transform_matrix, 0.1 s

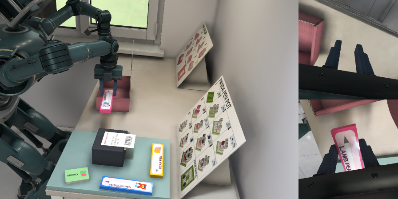R 416 -151 916, 0 0 -100, 100 -8 0, 43. L 389 226 927, 1 1 -100, 0 100 1, 28. Base. Camera 424 -1241 1534, 13 85 -51, 99 -11 8
right matrix: 0.082 0.997 -0.003 0.416 0.997 -0.082 0.002 -0.151 0.001 -0.003 -1.000 0.916; gripper: 0.043
left matrix: -1.000 0.005 0.007 0.389 0.005 1.000 0.009 0.226 -0.007 0.009 -1.000 0.927; gripper: 0.028
base: 0.000 0.000 0.000

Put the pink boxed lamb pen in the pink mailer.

right matrix: 0.082 0.997 -0.003 0.419 0.997 -0.082 0.008 -0.088 0.008 -0.003 -1.000 0.915; gripper: 0.040
left matrix: -1.000 0.005 0.007 0.389 0.005 1.000 0.008 0.226 -0.007 0.008 -1.000 0.927
